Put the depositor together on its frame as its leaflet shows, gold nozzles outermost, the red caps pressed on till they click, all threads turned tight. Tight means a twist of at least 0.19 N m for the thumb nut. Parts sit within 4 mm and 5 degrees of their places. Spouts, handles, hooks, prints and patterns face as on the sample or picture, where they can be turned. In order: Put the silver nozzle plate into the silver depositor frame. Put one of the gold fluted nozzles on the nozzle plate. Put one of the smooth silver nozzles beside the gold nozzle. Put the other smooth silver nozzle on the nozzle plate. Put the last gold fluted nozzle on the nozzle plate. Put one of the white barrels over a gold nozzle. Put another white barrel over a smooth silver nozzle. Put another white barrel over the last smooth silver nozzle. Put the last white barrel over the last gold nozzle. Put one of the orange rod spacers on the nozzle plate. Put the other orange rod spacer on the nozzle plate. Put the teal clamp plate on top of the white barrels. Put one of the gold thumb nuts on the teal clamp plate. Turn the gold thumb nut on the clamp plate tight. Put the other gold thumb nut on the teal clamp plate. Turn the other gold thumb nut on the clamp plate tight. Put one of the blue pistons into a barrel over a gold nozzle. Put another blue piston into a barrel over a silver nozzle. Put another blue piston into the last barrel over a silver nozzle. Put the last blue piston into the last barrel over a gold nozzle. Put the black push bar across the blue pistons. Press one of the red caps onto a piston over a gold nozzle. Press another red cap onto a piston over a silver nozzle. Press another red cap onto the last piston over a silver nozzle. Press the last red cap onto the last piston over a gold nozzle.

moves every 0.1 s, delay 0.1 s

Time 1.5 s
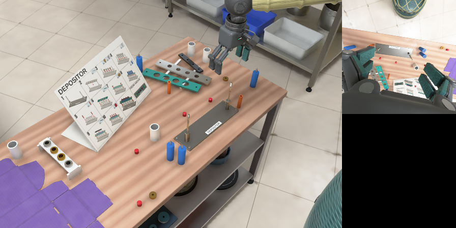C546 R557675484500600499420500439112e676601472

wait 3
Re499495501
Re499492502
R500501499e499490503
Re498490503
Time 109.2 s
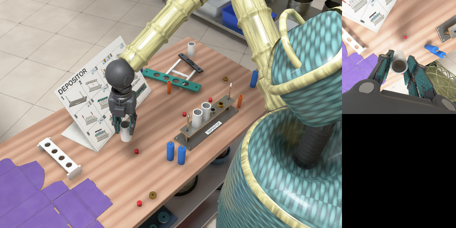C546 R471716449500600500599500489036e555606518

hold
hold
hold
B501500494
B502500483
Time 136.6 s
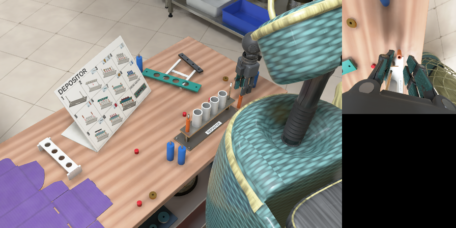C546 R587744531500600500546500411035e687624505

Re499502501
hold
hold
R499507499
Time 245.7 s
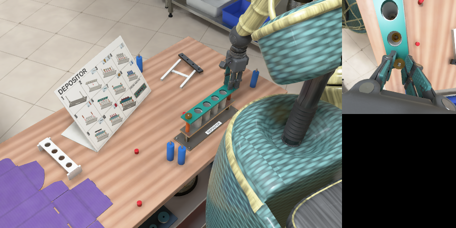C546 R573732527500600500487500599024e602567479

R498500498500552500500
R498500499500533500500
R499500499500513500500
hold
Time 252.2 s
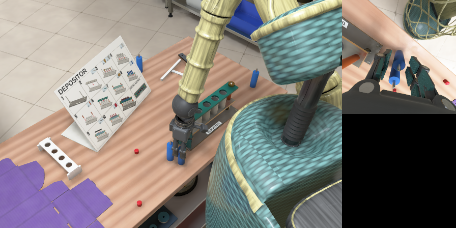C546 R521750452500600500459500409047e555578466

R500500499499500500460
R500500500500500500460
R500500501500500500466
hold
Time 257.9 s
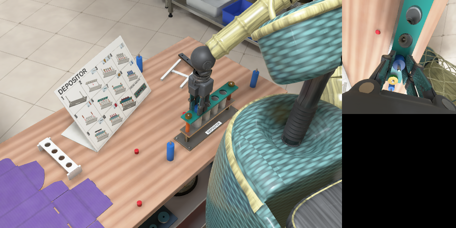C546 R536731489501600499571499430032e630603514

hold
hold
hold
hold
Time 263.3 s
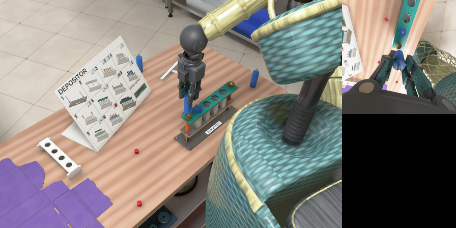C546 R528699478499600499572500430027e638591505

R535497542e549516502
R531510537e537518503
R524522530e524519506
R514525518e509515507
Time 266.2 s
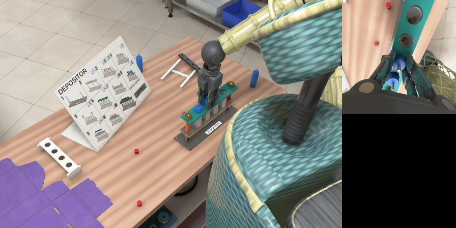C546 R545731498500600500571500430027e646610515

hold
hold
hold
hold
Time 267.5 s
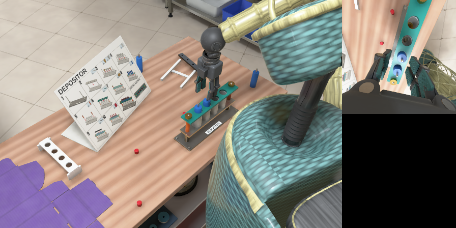C546 R541717504499600500571500430047e647605512

R465503542e470510511
R466508542e468513512
R466510542501500500500e467514512
R465511542e466516511
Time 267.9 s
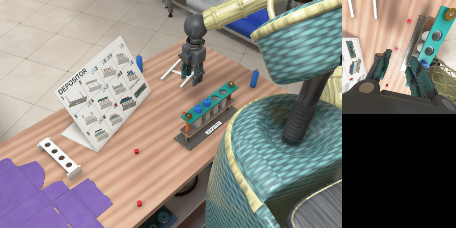C546 R526718522500600499572499430047e633610518

R464511542e466517510
R465512542e465518509
R466512543e465520509
R466512542e465521508
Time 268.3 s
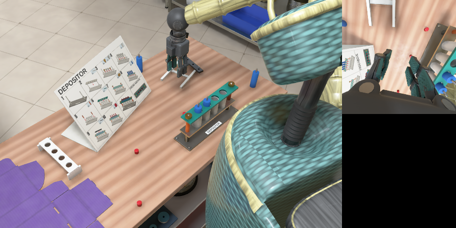C546 R511723540500600499572499430047e618618522

R465511542e463522506
R465511542e462524505
R465512542e461525503
R466512542e459527502
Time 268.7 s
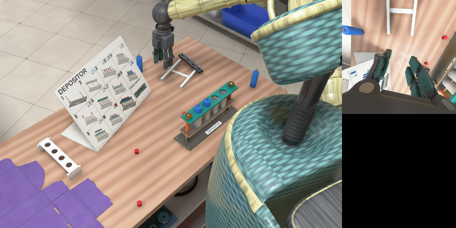C546 R496727559500600499572499430047e601629524

R466512542e456529500
R465512542e454531497
R465512541e451536495
R468512540e451539492
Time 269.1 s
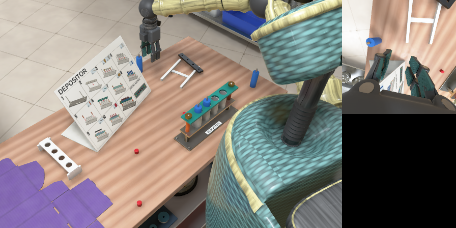C546 R481733577500600499572499430047e581643524

R471511537
R478509527
R485507517
R493504508
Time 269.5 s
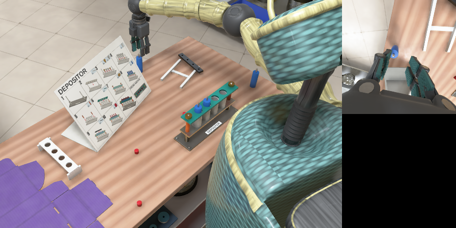C546 R470737591500600499572499430047e563657518

hold
hold
hold
R499508501
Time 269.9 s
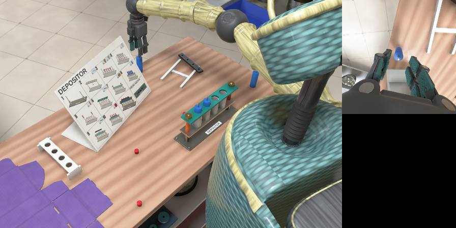C546 R469737592499600500572500430047e562658518

R499517502
R499525501
R499526501
R500522499
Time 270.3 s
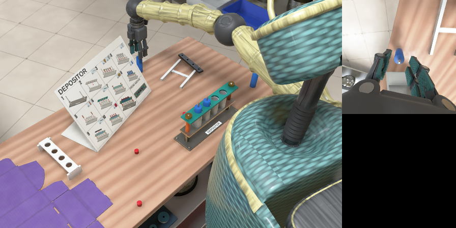C546 R469745593500600500572500430047e560664517

R500514499
R500505500
hold
hold
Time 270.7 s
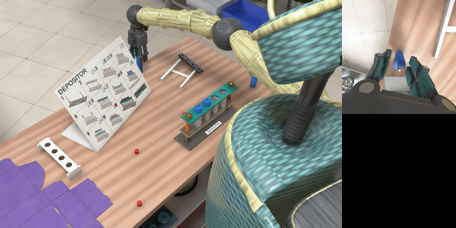C546 R469751593499600500572501430047e559666517

R500500500500500499460
R500500500500501499460
R500500499500500500460
R500500500500500500471
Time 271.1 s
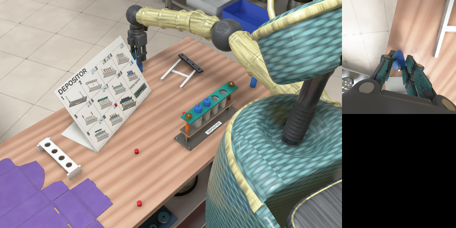C546 R469751593500600500571500430027e559666517

hold
hold
hold
hold
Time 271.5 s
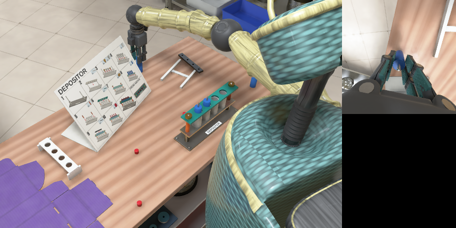C546 R469751593500600500571500430026e558667517

R500491500
R501481499
R504473496e514480506
R508471492e521477510
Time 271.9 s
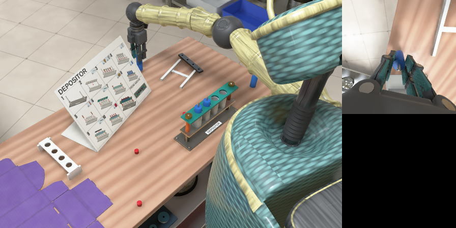C546 R470744592500600500571500430026e561662518

R517476484e535466513
R526480475e549459515
R533481467
R537480463
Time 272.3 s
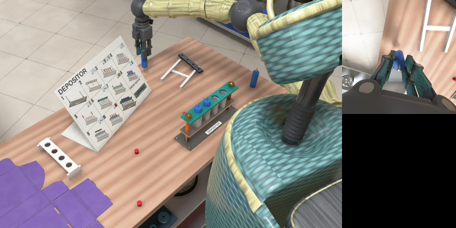C546 R480735582500600501571501430026e580645524

R538482462
R538483462e550469504
R538483462
R539483462
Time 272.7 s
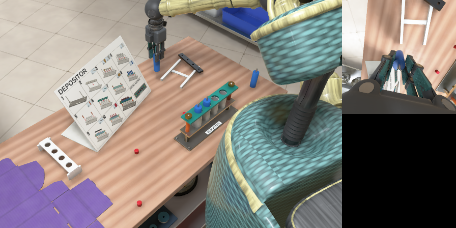C546 R496728566500600501571501430026e602630525

R538483462499500500500e545474496
R538483461e545477495
R538484461e543478493
R538484462e541479491
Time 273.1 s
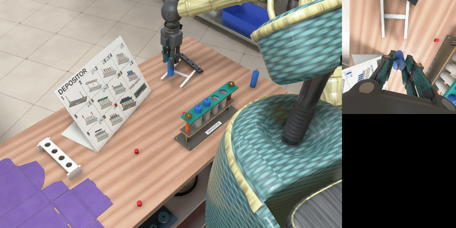C546 R512721549499600501571501430026e622618522

R538485462e541482490
R539485462e541483489
R539485462e540485488
R538485462e540487487
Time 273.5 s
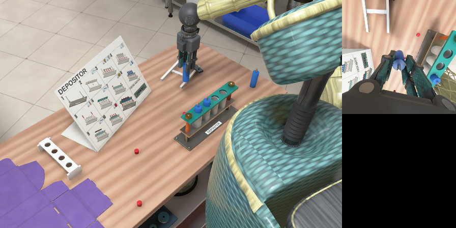C546 R529715533499600501571501430026e640611517

R539486461e541489486
R539486462e541490485
R537488463e539493485
R535490465
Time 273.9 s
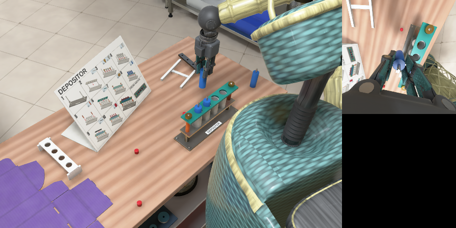C546 R545709516499600501571501430026e658607510

R527495473
R517499483
R508501491
hold
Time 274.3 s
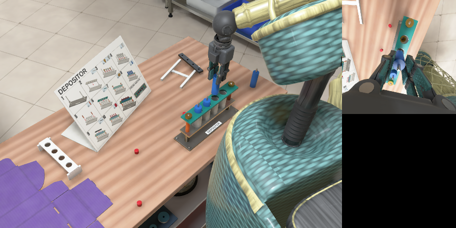C546 R554708508500600501571500430026e666605506

R500499499
hold
R500500500
R500505499
R500512499501499501500
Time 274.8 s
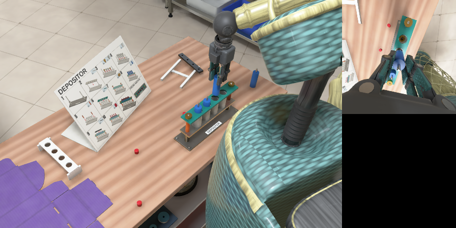C546 R554709507500600500571500430026e666606506

R499514499e499507505
R500513499
R500513500
R500514499
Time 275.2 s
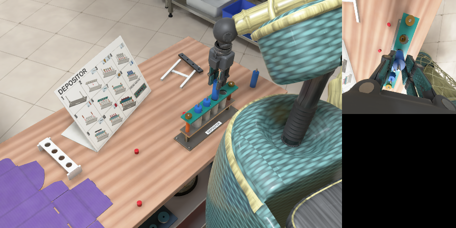C546 R554715507499600501572501430026e665608508

R499520499
R499526500e492511509
R500528500e492513510
R500526500e493511509
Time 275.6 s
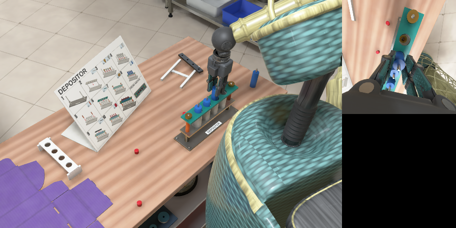C546 R554725507500600501572501430026e661612512

R500519500e494507506
R500512500e495505504
R500506499
hold
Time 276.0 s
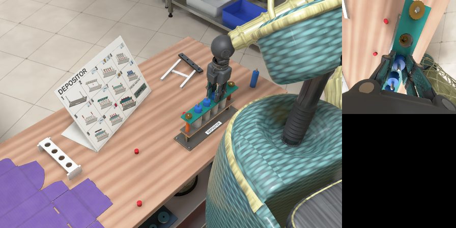C546 R554731507499600501572501430026e659614514

hold
R500502500500500500516
hold
hold
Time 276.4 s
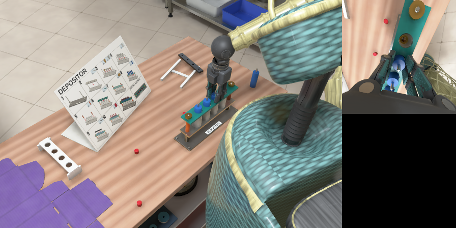C546 R554732507499600501572501430043e659614514

hold
hold
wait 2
R501491501
R503482504500500500504
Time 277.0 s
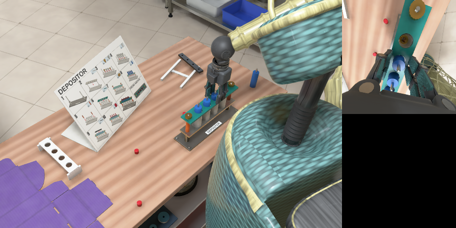C546 R554731507499600501572501430043e660614513

R513476514e524497489
R523477525e536504487
R532485535e541511487
R536494540e540515488
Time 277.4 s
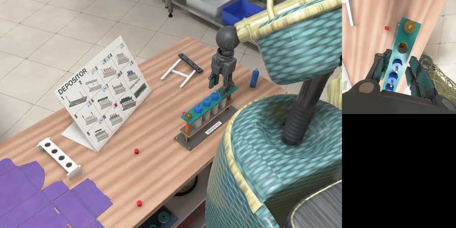C546 R561722515499600501572502430047e674615508

R537501541e537517489
R536505541500500499500e531518491
R537508541e527518492
R536510541e524518493
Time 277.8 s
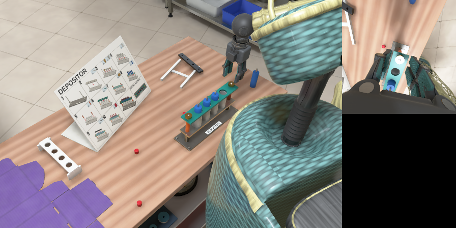C546 R577722533499600500572501430047e689623504

R536512541500501499500e521518494
R536512541e519517494
R536513540e515516495
R535514539e512515497
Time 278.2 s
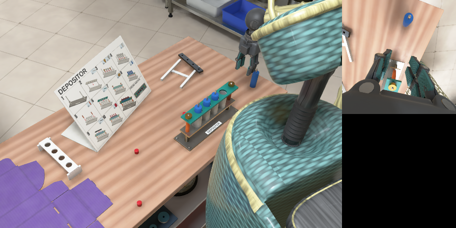C546 R594727551499600500571501430047e697631501

R533516537e508514499
R530518534500500499500e506512500
R521518523
R511514513
